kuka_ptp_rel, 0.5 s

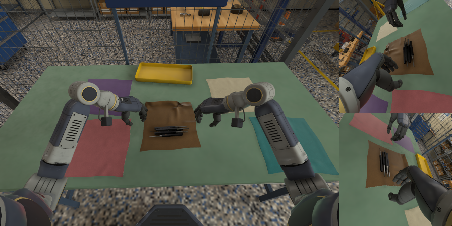R joints 53 43 -63 101 66 -85 -34, 461 -150 936, 1 1 -100, 46 89 2, 36, tips 15 21 124, 21 72 125, 4 72 125, -13 73 122, -28 75 109. L joints 47 40 -56 100 61 -88 -35, 468 137 937, 2 -2 -100, -46 89 -3, 37, tips 15 -21 124, 21 -73 125, 4 -72 125, -12 -73 122, -27 -75 109. Torso joints 600. Base. Head 0 52. Camera 108 0 1454, 61 0 -79, 0 -100 0

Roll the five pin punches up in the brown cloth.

R: PTP_REL {A1 0.53, A2 -0.72, A3 -0.64, A4 0.32, A5 1.27, A6 -0.83, A7 -3.06}
R: GRIP(31.2)
R: SET_thumb({thumb_x 0.0, thumb_y 4.4, thumb_z 0.0})
R: SET_index({index_x 0.0, index_y -2.8, index_z -0.5})
R: SET_middle({middle_x 0.0, middle_y -1.0, middle_z 0.0})
R: SET_ring({ring_x -0.1, ring_y -2.5, ring_z -0.3})
R: SET_little({little_x 0.4, little_y -2.9, little_z 0.6})
L: PTP_REL {A1 0.56, A2 -0.93, A3 -0.72, A4 0.84, A5 1.01, A6 -1.17, A7 -2.13}
L: GRIP(30.8)
L: SET_thumb({thumb_x -0.1, thumb_y -5.8, thumb_z -1.2})
L: SET_index({index_x 0.1, index_y 3.8, index_z 0.0})
L: SET_middle({middle_x 0.0, middle_y 1.8, middle_z -0.1})
L: SET_ring({ring_x 0.2, ring_y 3.2, ring_z 0.2})
L: SET_little({little_x -0.2, little_y 2.9, little_z 0.3})
